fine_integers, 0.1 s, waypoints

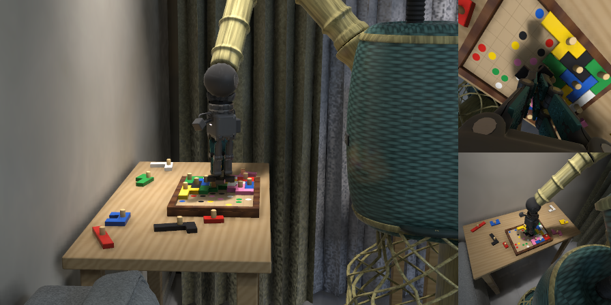R 518 -47 87, 0 0 -100, 41 -91 0, 6. Camera 406 1597 502, 5 -97 -22, -100 -5 0
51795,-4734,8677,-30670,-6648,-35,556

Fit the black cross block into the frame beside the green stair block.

51721,-4714,6668,-30513,-7323,-14,0
